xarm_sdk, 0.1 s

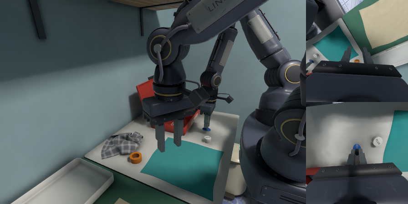R 329 -113 48, 0 0 -100, 0 100 0, 11. L 332 315 210, 0 -1 -100, 57 82 0, 35. Base. Camera 190 631 451, 47 -81 -36, -87 -49 -4
right.set_servo_cartesian([328.5, -113.2, 48.3, -179.9, 0.0, 179.8])
right.set_gripper_position(85)
left.set_servo_cartesian([332.0, 315.3, 210.4, -179.7, 0.4, 145.5])
left.set_gripper_position(270)
base.move(0.0, 0.0, 0.0)

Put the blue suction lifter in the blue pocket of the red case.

right.set_servo_cartesian([336.2, -122.8, 83.9, -179.9, -0.1, 179.9])
right.set_gripper_position(3)
left.set_servo_cartesian([331.6, 315.1, 210.6, -179.7, 0.4, 145.5])
base.move(-0.1, -0.1, 0.0)
